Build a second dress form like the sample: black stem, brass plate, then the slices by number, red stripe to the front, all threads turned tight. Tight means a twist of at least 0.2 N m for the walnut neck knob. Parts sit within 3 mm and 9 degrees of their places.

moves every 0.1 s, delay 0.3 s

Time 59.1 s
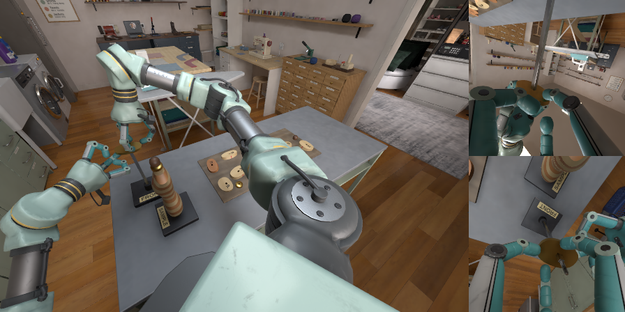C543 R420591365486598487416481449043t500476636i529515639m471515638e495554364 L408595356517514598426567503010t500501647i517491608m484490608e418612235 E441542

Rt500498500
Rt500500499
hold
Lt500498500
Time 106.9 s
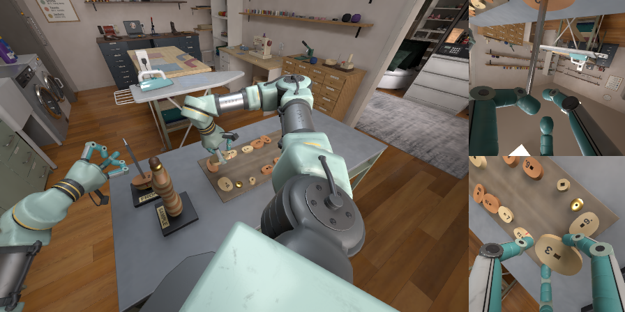C543 R488616382527593523428536440056t500467645i533517646m467517646e542549368 L405596356516514598426567503009t500500647i517491608m484490608e407604231 E441542

R451454485500505500500
R451454485500505500500
R451454485500505500500
R451456486501506500500
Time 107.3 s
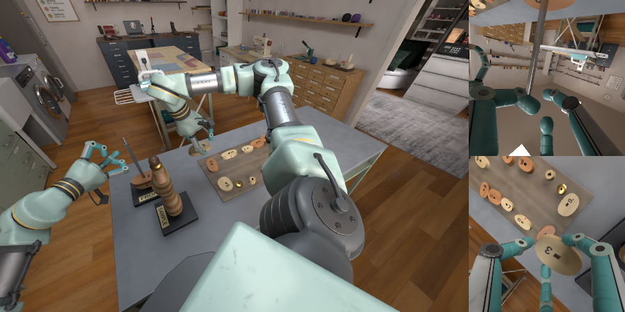C543 R471599378529593521424536445056t500467645i533517646m467517646e525539368 L406595357516514598426567503009t500500647i517491608m484490608e406603231 E441542

R451459486501505500500
R451466485501504500500
R450473485500503500500
R449483485
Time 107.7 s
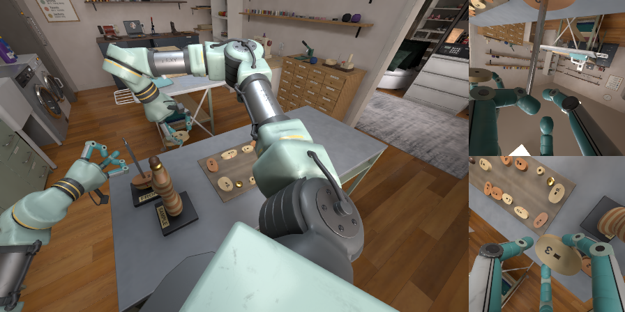C543 R454584373531593519421536450056t500467645i533517646m467517646e507529363 L406595357516514598426567503009t500500647i517491608m484490608e407603231 E441542

R448490485
R452495486
R458495487
R470496490
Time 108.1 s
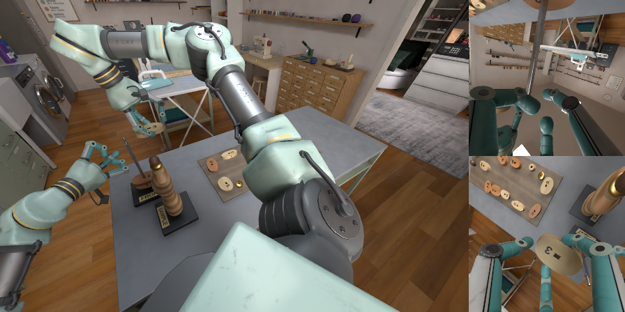C543 R436574369532593517419536454056t500467645i533517646m467517646e488522354 L406595357516514598426567503009t500500647i517491608m484490608e407603231 E441542

R480497493
R491498496
hold
hold
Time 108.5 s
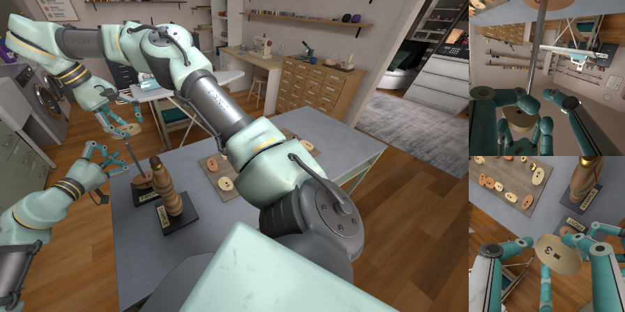C543 R421573365532593517419536454056t500467645i533517646m467517646e472522343 L406595357516514598426567503009t500500647i517491608m484490608e407603231 E441542

R501499498
hold
hold
hold
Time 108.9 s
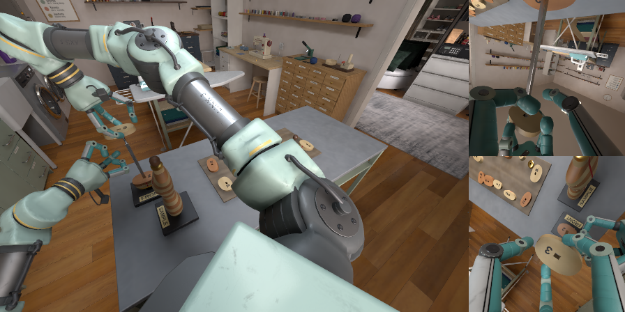C543 R418573364532593517419536454056t500467645i533517646m467517646e469523341 L406595357516514598426567503009t500500647i517491608m484490608e407603231 E441542

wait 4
R502499497 L502498498
hold
hold
R502498498 L502498498
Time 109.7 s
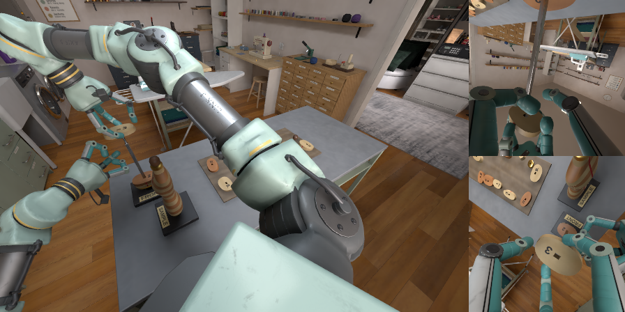C543 R418573364532593517419536454056t500467645i533517646m467517646e469523341 L406595357516514598426567503009t500500647i517491608m484490608e407603231 E441542

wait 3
R502501498500500501500
R502504498500501502500
R503508498499501502500
R503511498499501502500
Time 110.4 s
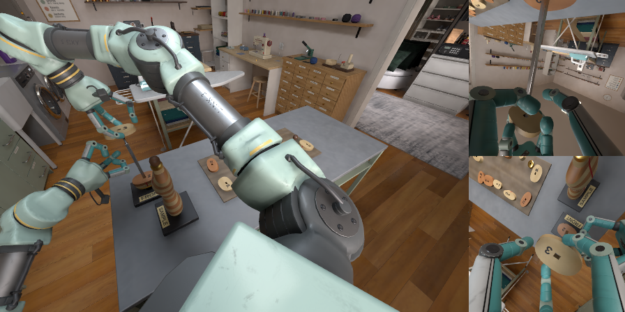C543 R418573364532593517419536454056t500467645i533517646m467517646e469523341 L406595357516514598426567503009t500500647i517491608m484490608e407604231 E441542

R502513498
R501515498500501501500
R501518497
R501521498
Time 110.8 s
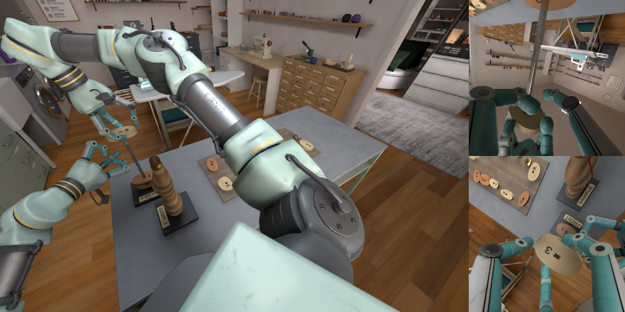C543 R418576364530594516417534455056t500467645i533517646m467517646e472525344 L406595357516514598426567503009t500500647i517491608m484490608e407604231 E441542

R501521498
R501519498
R501513498
R501508498
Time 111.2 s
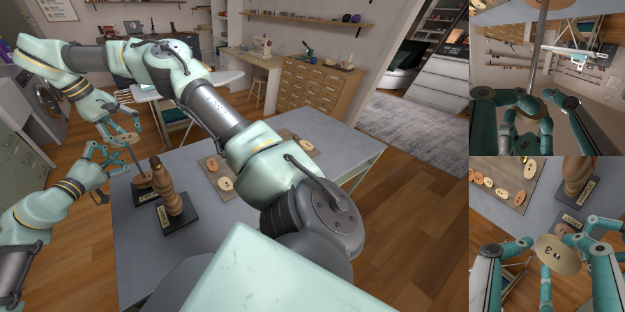C543 R418582364529594516417533455056t500467645i534517646m467517646e472528346 L406595357516514598426567503009t500500647i517491608m484490608e407604231 E441542

hold
hold
hold
hold
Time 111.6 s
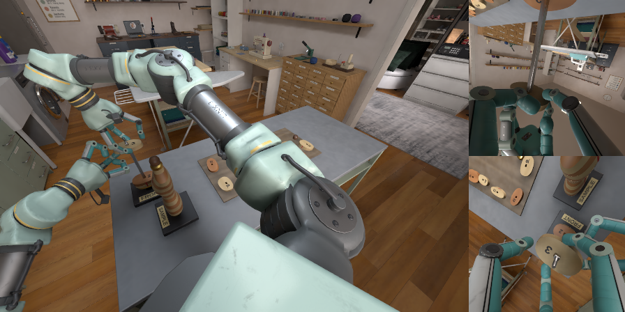C543 R418588364529594516417533455056t500467645i534516646m467517646e472532347 L406595357516514598426567503009t500500647i517491608m484490608e407603231 E441542

Rt500497500i496501499m503501499
Rt500491501i502504500m497504500
Rt500488501i506506500m493506500
Rt500490501i506506500m493506500
hold
